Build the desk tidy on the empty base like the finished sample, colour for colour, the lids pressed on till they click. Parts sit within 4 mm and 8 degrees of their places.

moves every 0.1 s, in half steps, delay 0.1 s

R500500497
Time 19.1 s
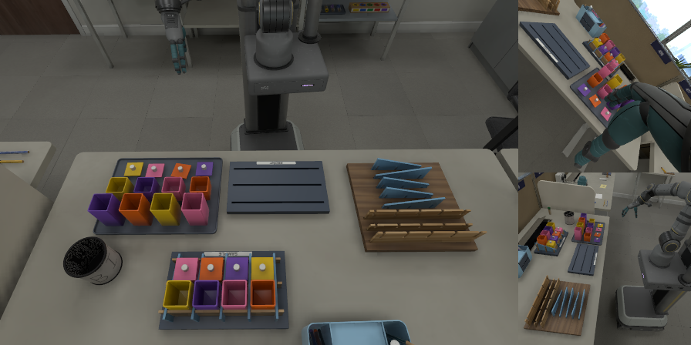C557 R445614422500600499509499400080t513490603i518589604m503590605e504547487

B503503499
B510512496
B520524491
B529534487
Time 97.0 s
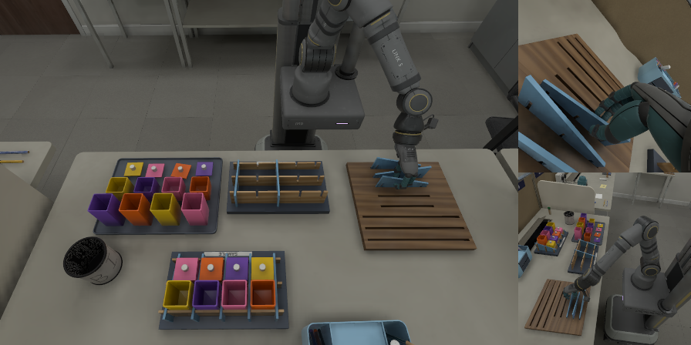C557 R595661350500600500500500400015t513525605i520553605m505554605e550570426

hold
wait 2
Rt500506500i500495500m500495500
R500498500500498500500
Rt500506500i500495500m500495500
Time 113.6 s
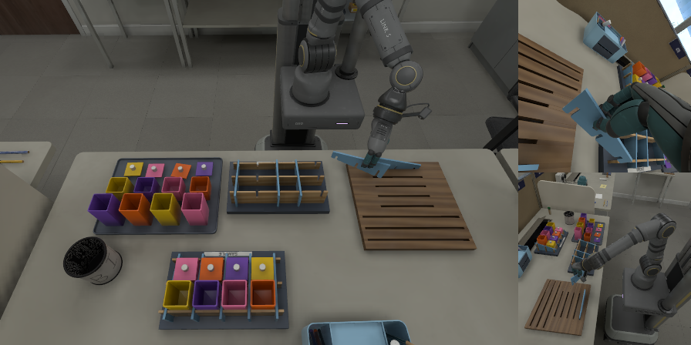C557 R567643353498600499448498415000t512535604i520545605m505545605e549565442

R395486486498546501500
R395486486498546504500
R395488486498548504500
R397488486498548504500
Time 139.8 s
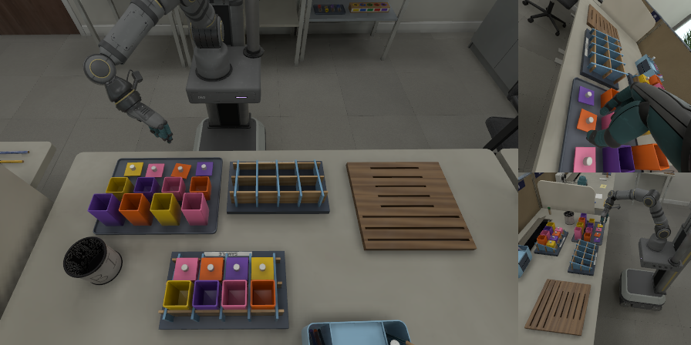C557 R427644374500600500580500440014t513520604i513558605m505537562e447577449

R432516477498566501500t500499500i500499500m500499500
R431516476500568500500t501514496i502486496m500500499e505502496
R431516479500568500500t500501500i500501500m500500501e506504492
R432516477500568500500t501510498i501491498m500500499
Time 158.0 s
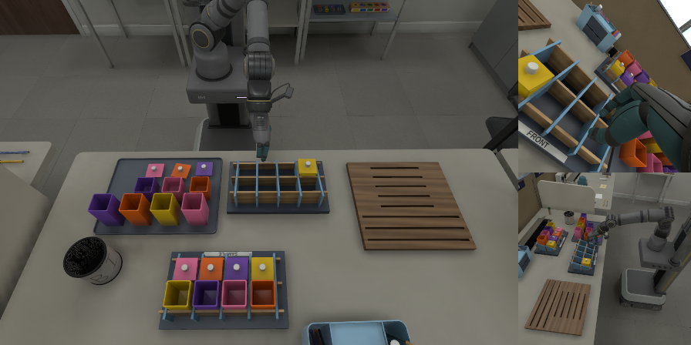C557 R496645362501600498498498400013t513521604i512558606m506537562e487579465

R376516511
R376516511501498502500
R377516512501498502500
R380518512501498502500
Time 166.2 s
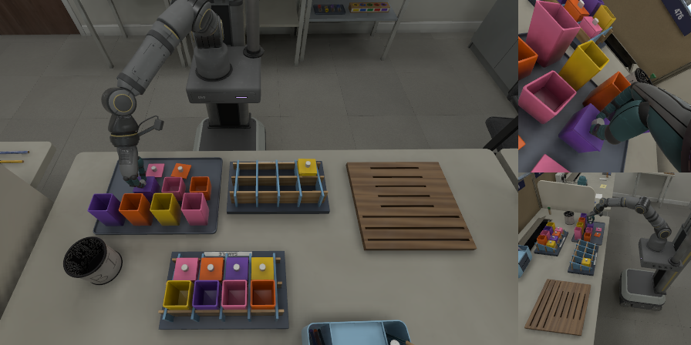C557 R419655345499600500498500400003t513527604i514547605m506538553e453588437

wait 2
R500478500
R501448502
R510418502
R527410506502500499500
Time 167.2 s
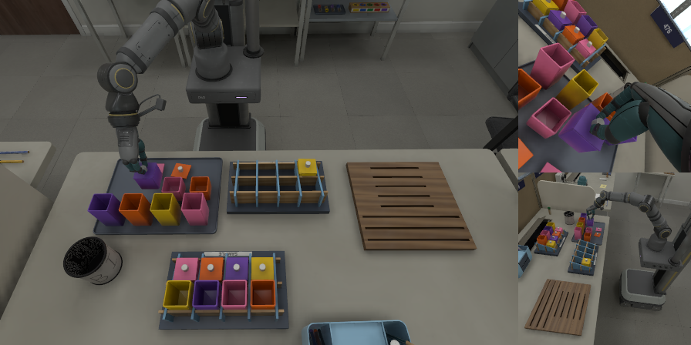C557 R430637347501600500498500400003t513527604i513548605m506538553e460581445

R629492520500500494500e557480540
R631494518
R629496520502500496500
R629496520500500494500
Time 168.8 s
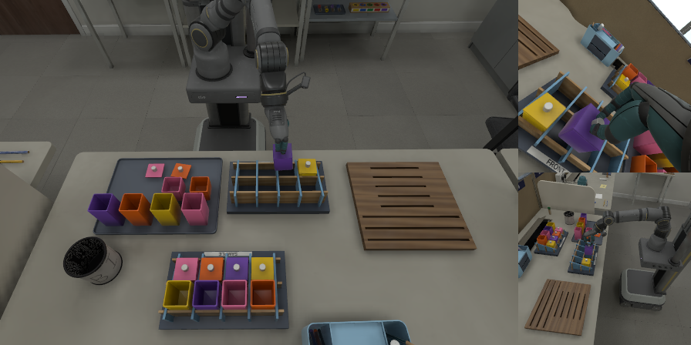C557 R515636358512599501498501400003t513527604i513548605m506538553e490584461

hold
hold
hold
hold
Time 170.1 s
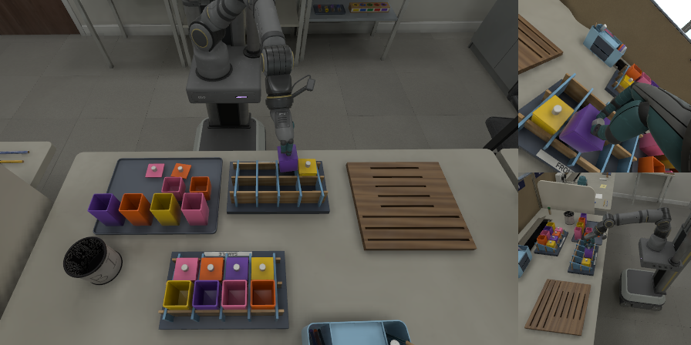C557 R517638359513599500496500400003t512527604i513548605m506538553e491584462

R496512498
R497512500
R496512498
R496508495
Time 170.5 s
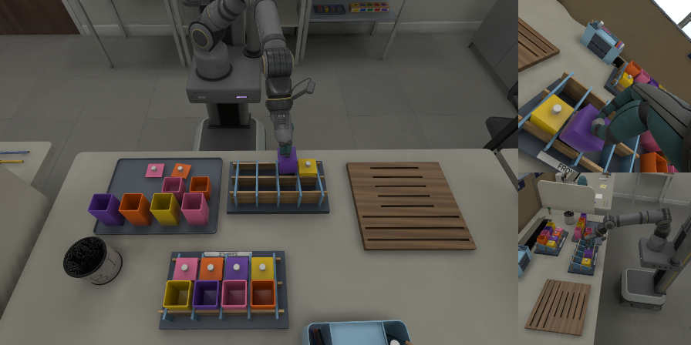C557 R516640359514599499494499400003t512527604i513548605m506538553e492584462

R492504491
R492502488
R494504490
R499506493500500503500
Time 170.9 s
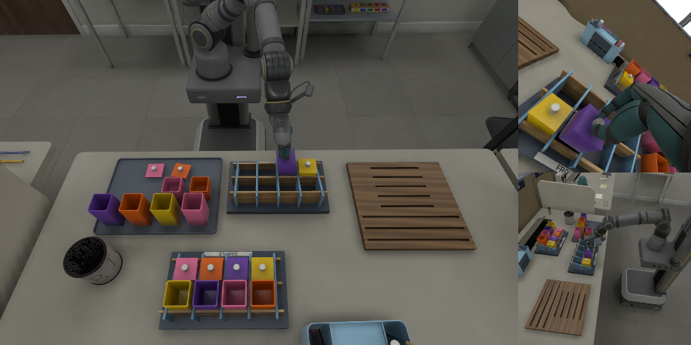C557 R516641357514599499494499400003t512527604i513548605m506538553e492585460

R502510496500500506500t503513496
R504510499499500508500
R506512500499500508500
R506510500499500508500
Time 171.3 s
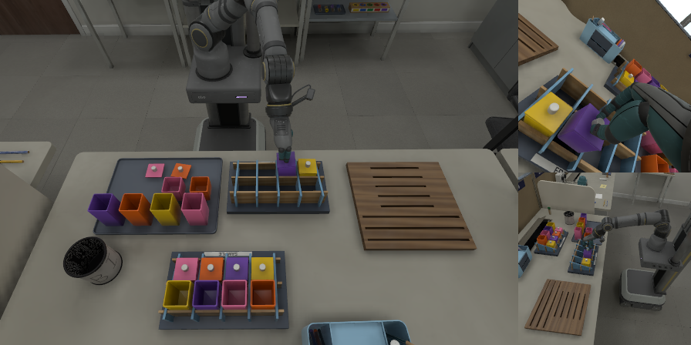C557 R516643357510599499494499400003t513527604i513548605m506538553e493587460

R506510500499500508500
R504510502499500508500
R505512503501500507500
R504512505501500507500
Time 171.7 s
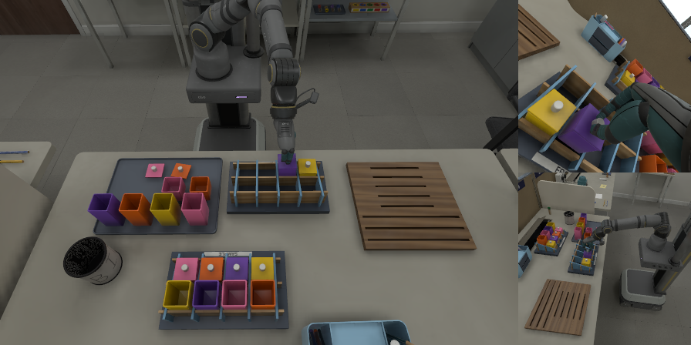C557 R517645357505600498494499400003t513527604i513548605m506538553e496589460

R503512503500500506500
R501512502
R500512500
R498514501501500502500
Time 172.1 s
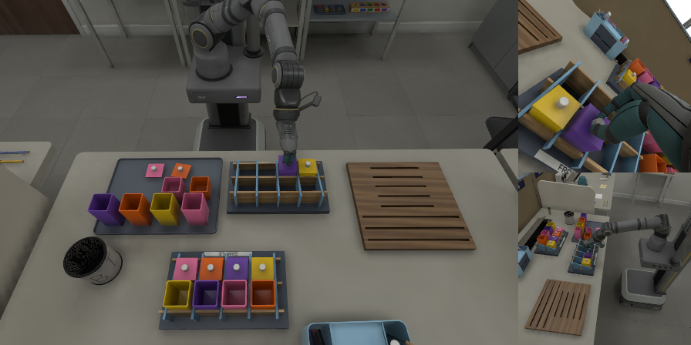C557 R518647357502600498494499400003t513527604i513548605m506538553e497590460

R498514501
R498514501
R499512498
R499512498
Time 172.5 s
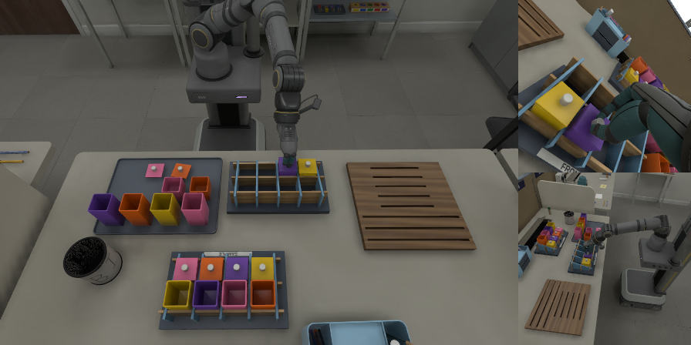C557 R518650358501600499494499400003t513527604i513548605m506538553e497591460

R497510500
hold
hold
R499498498
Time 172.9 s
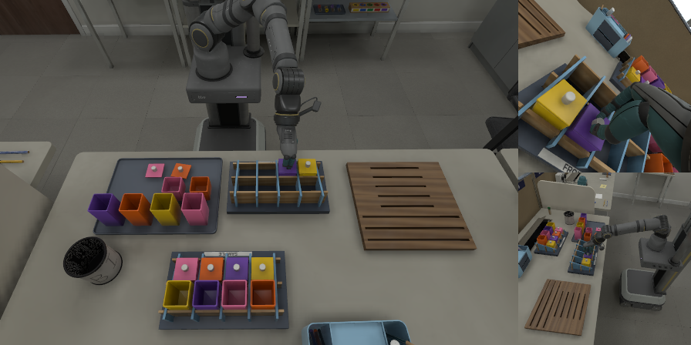C557 R518651357501600499494499400003t513527604i513548605m506538553e498592459

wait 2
R497500500
hold
Rt501506498i501494498
Rt499500500i500499500
Rt500499500i500501500
Rt500499500i500502500
Rt500498500i500502500
Rt500497500i499503500
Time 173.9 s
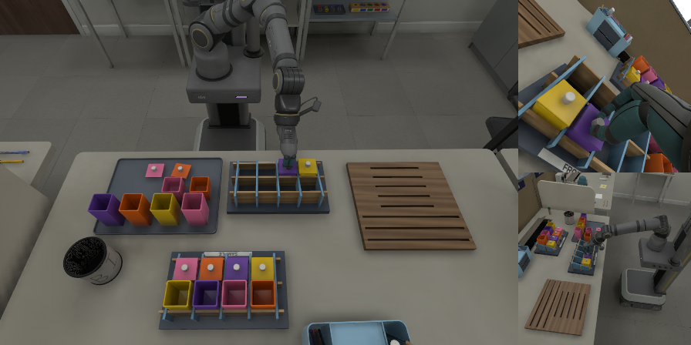C557 R518651357501600499494499400006t513525604i513550605m506538553e498592459

Rt500494500i499509500m500498503
Rt500493500i499510500m500499503
Rt500494500i500509500m500499506
Rt500495500i500506500
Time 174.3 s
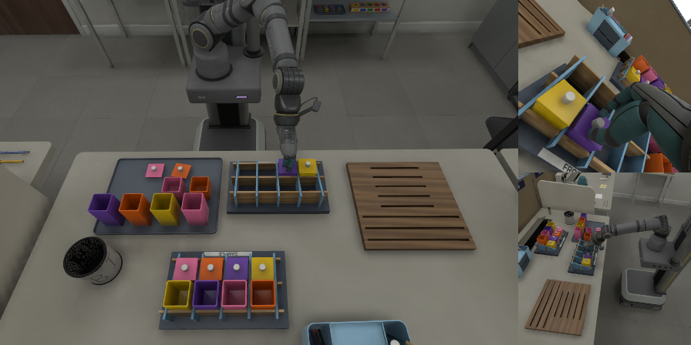C557 R518651357501600499494499400016t513519604i513559605m506536556e498592459

R497488500t500497500m500500505
R496468501t500503500i500499500m500500504
R483452502t501510499i501492499m500500502
R460448503t501514498i501487498m500500498
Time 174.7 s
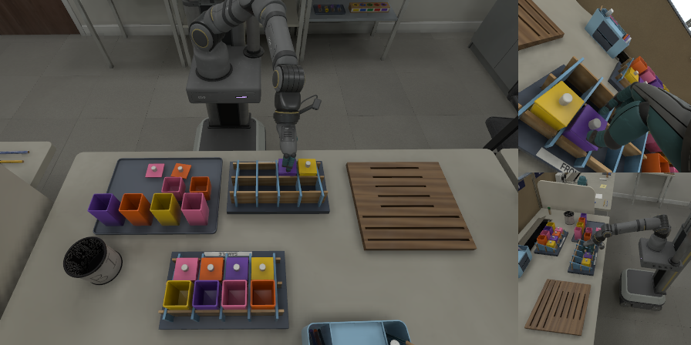C557 R517647358501600499494499400015t513520604i513559605m506536562e497590460

R427460505500498500500t500499500i500501500m500500501
R397478508t499496501i499503501
R380496509501498502500
R372508509501498502500
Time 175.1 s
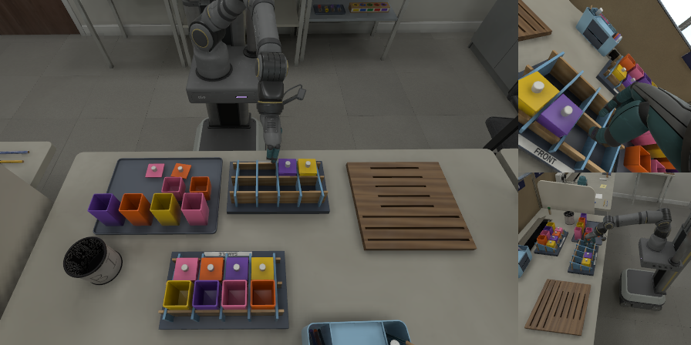C557 R502642359501600499495499400013t513522604i513557605m506536562e489582462

R369512509501496502500
R370514510
R370514510e442470498
R370516510500498500500e442476495
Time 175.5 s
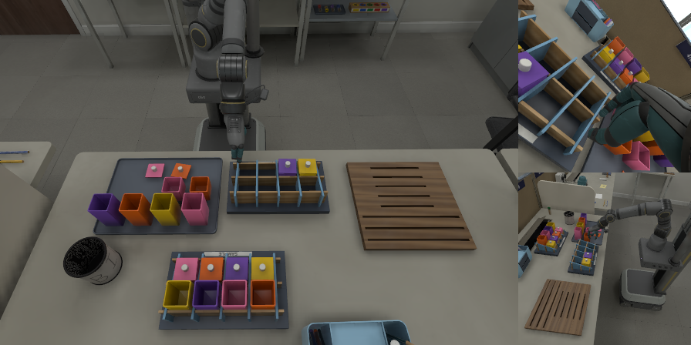C557 R482644360501600499497499400013t512521605i512557605m506536562e481577462

R370516510
R370516510501498502500
R370516510501496502500
R372516509
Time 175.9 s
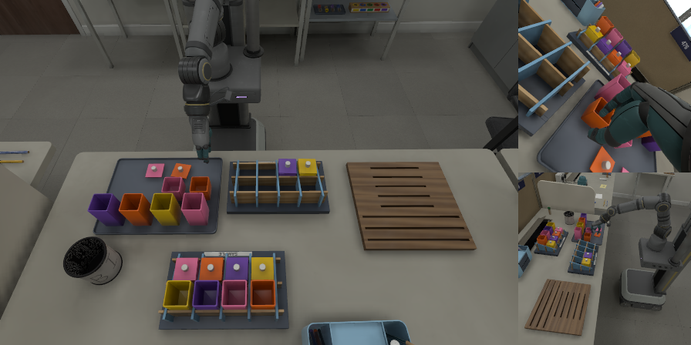C557 R460647362500600499498499400013t512521605i512557605m506536562e470573461

R385518508
R409520506500498500500
R440522505
R466522503
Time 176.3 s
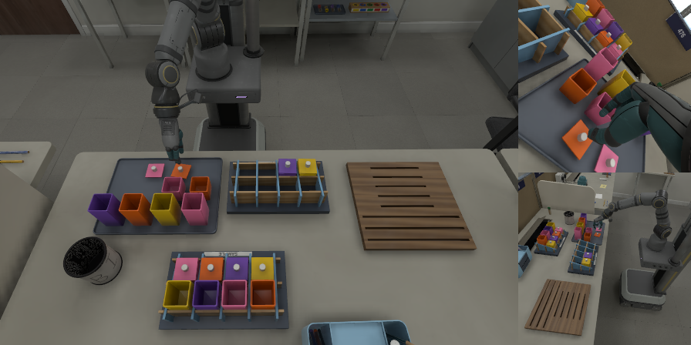C557 R441651364500600499499499400013t512521605i512557605m506536562e461572458

R483518502
hold
hold
hold
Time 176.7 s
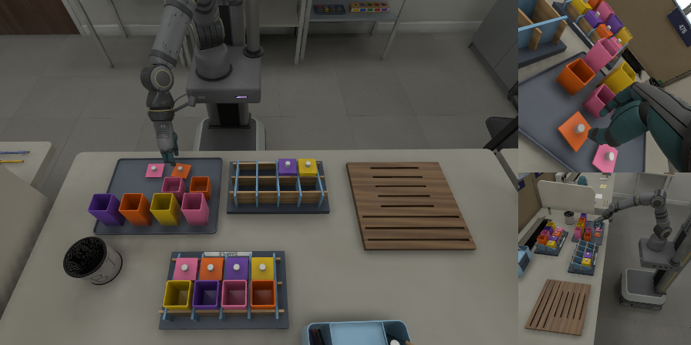C557 R438654364500600500500500400013t512521605i512557605m506536562e459572457

hold
hold
hold
R502500499
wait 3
R500516500
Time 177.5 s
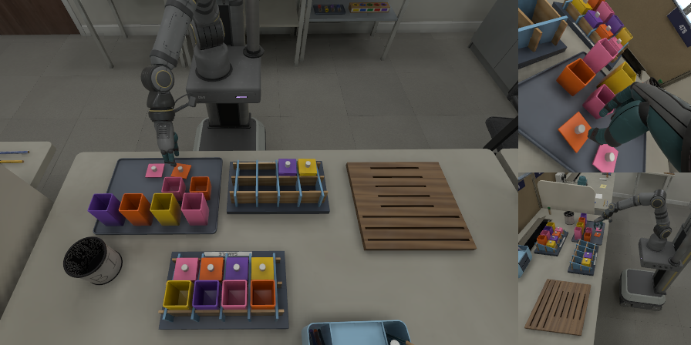C557 R438654364500600499500499400013t512521605i512557605m506536562e459572457

R500534500
R500550500
R498554501
R498548501
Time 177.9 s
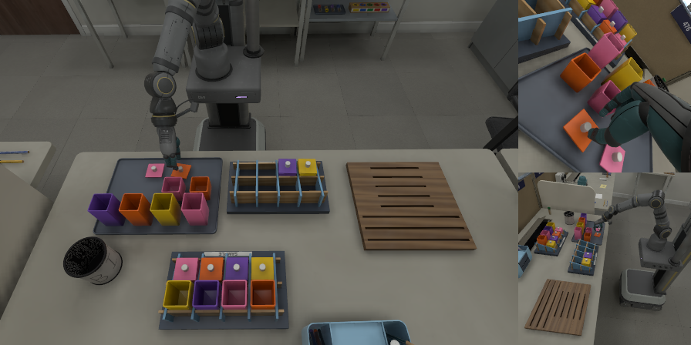C557 R438659364500600499499499400013t512521605i512557605m506536562e459573455

R498540501
hold
hold
R500502500
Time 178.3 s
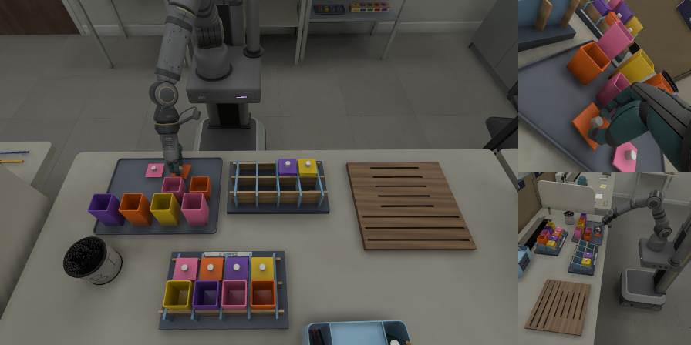C557 R438666364500600500500500400013t512521605i512557605m506536562e457575452

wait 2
Rt500504500i500497500
Rt500506500i500494500
Rt500506500
Rt500505500i501494500
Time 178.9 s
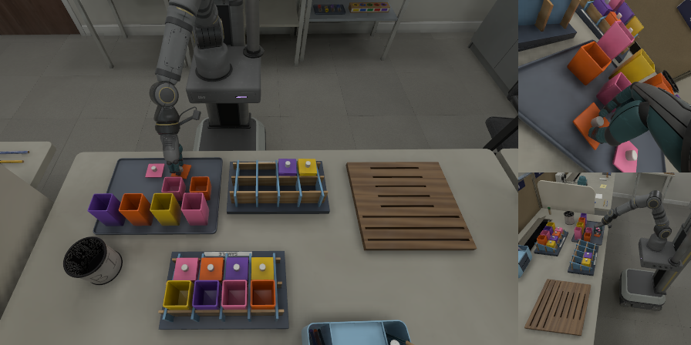C557 R438666364500600500500500400009t513524605i512555606m506536562e457575452

Rt500505500i501494500
Rt500505500i501494500
Rt501504498i501495498
Rt501508497i501491496m500500498
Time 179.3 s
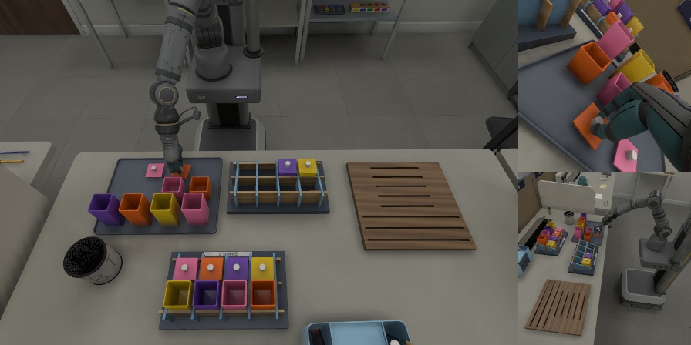C557 R438666364500600499499499400003t513528605i513550606m506536562e457575452

R499496498t501513495i502488495m500500497
R499476498
R500448497500498500500m500500497
R509424492500494500500m500500497e521488524
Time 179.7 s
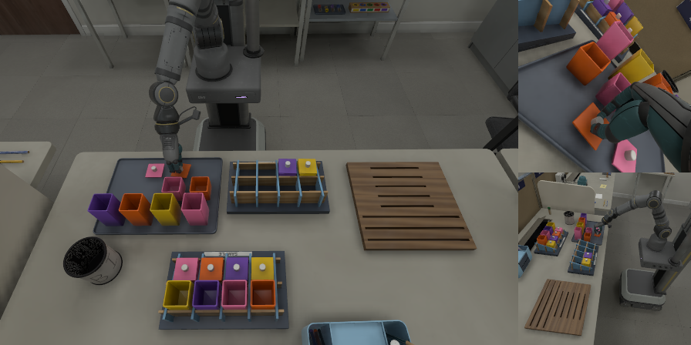C557 R438664364500600500500500400002t513528604i514549605m506536560e458574453

R518414481500492500500e522492518
R539426460503486500500m500500497
R558444441503484500500
R571468427500482500500
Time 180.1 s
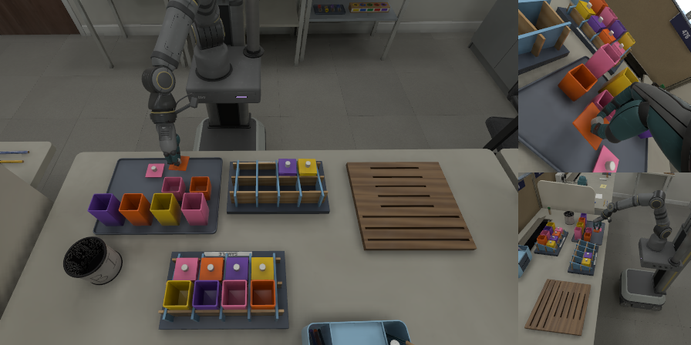C557 R441652361500600500504500400002t512528604i514549605m506536557e460573455

R573486425500482500500t502512496m500500498
R559500440499486498500
R541508459499490498500
R523512477499494498500m500501499
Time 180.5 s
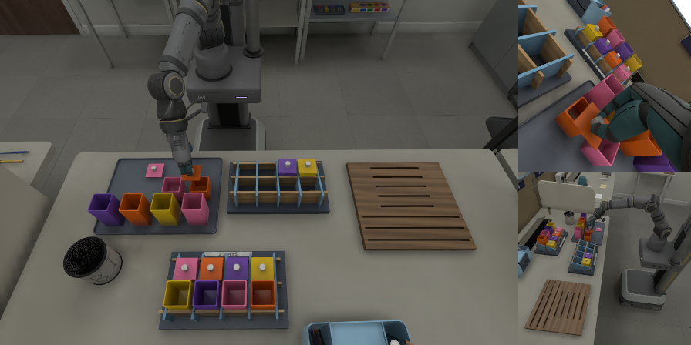C557 R454648348500600501515501401002t513529604i514549605m506537554e465580446

R511512488
hold
R500504497
hold
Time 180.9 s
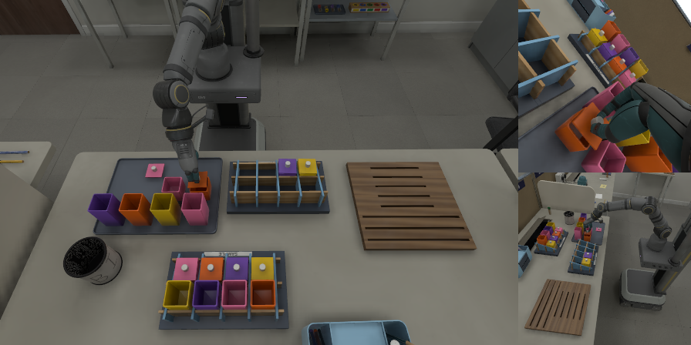C557 R457650346500600500517500402002t513528604i514549605m506537553e465582444

hold
hold
hold
R498504501498502501500
R500508500498504501500
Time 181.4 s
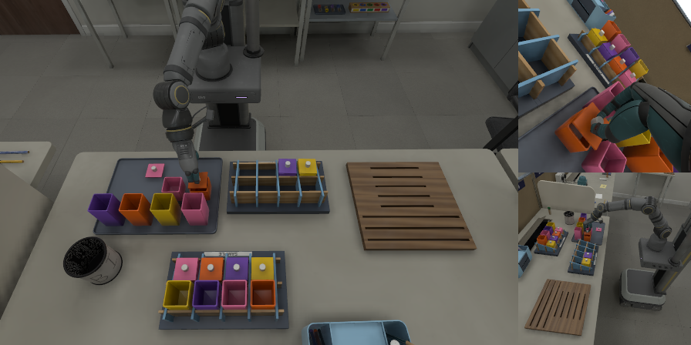C557 R456650346500600500517500401002t513528604i514549605m506537553e465582444

R500512500498506504500
R500512500
R500514500
R498514501500502500500
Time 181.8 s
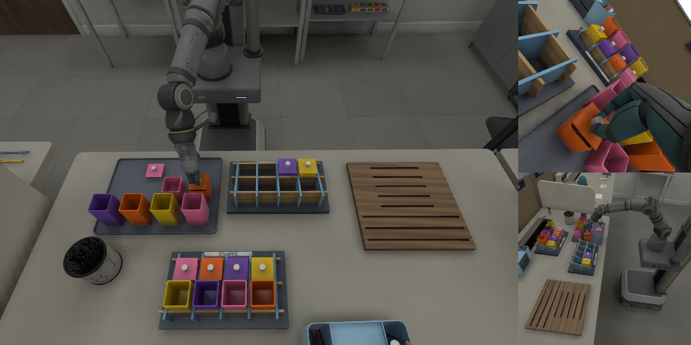C557 R457652346498600499514500401002t513528604i514549605m506537553e466582445

R500514500
R500514500
R499514498
R497514500
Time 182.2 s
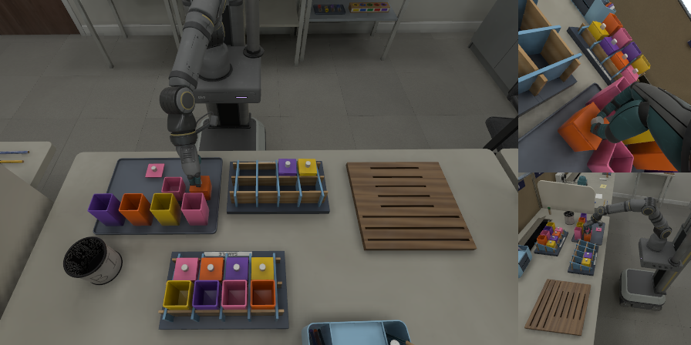C557 R457654346498600499514499401002t513528604i514549605m506537553e466583444

R497518500
R498522501
R498528501
R498532501
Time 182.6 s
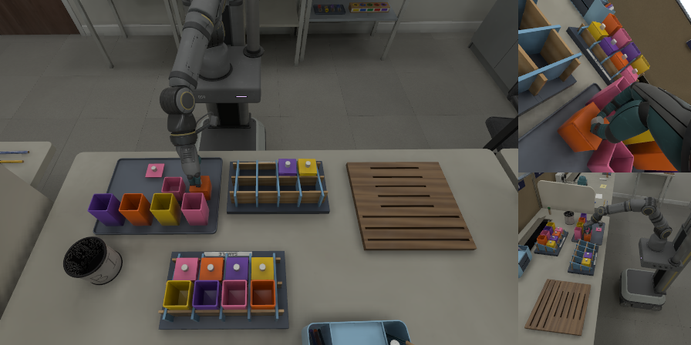C557 R457655346498600498514498401002t513528604i514549605m506537553e466583444

R500536500
R500540500
hold
R499502496503500500500
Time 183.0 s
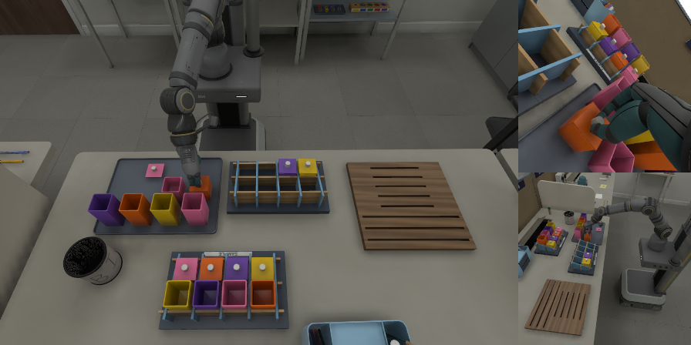C557 R457655346499600498514498401002t513528604i514549605m506537553e466583444

R499502498
hold
hold
hold
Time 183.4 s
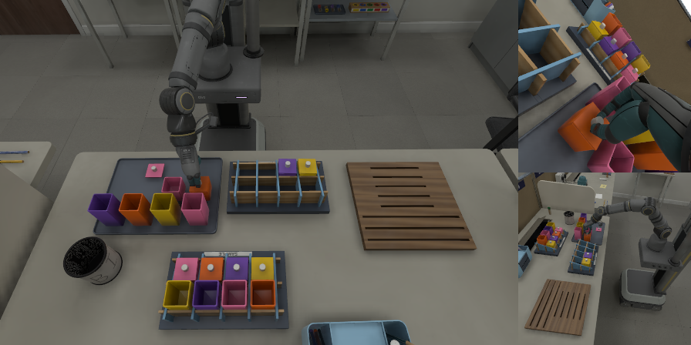C557 R457655345499600499513499401002t513528604i514549605m506537553e466583444

hold
R498480501
R501454502
R511426504
R525414507500500497500
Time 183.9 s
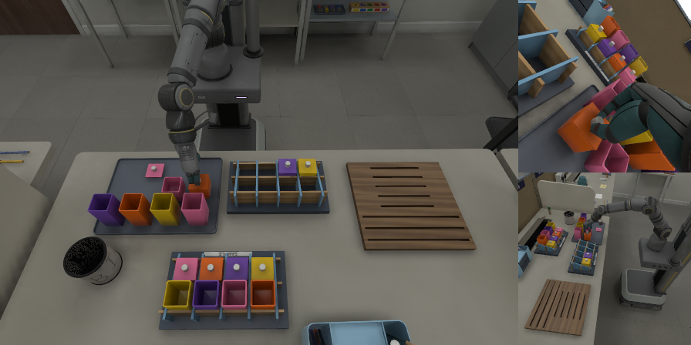C557 R457650346498600499514499401002t513528604i514549605m506537553e466582445

R554424516500500494500
R581442525501500492500
R600464532501500492500
R610476534501500492500
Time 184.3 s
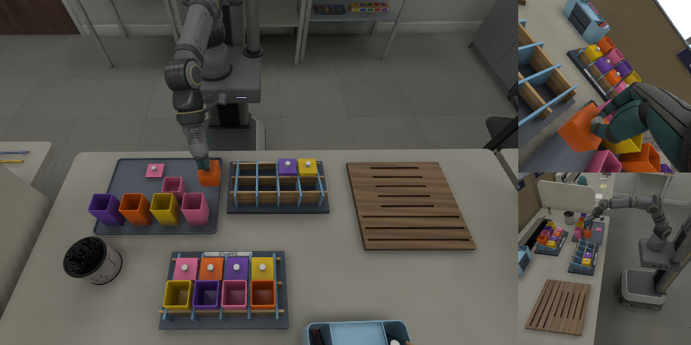C557 R469638349503600499514499401002t513528604i514549605m506537553e469577452

R613484534501500492500
R614488533501500492500e535494533
R610492534501500492500e535496531
R603496532501500492500e534500526
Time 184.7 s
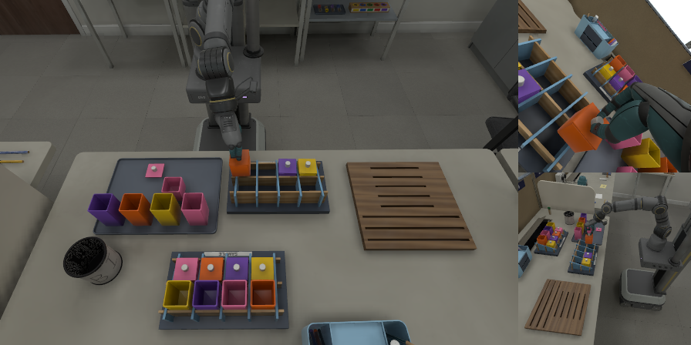C557 R490635355507600499514498401002t513528604i514549605m506537553e475576458

R581502525
R554508516500500494500
R529512509
R512512505
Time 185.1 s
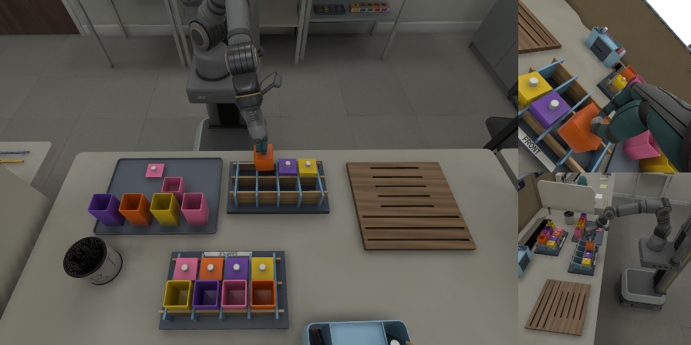C557 R501636358510599499513498401002t513528604i514549605m506537553e478576461

R504508502
R500504500
hold
hold
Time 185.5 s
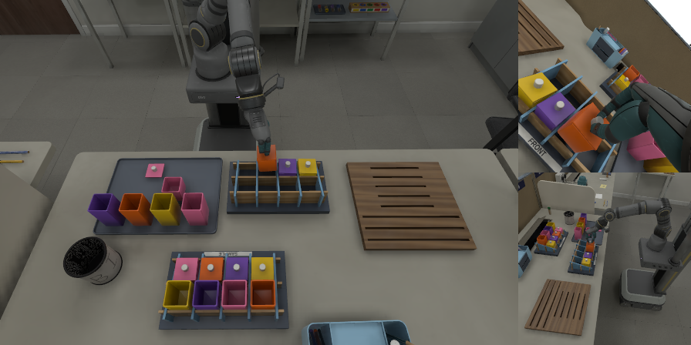C557 R502637359511599499513498401002t513528604i514549605m506537553e479576461

hold
R497500500499500498500
R494504500496498495500
R494508500495498494500
R496512498
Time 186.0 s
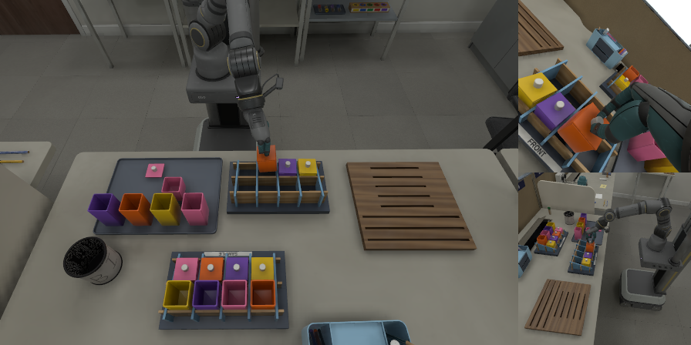C557 R502638359513599498514496401002t513528604i514549605m506537553e478576461

R497512500
R497514500
R499512498
R495508494
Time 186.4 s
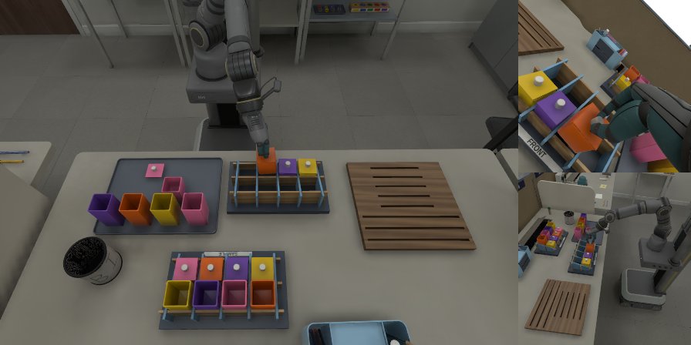C557 R502641359514599497514495401002t513528604i514549605m506537553e477576460

R494504490
R492502488
R494504490
R498506494500500503500
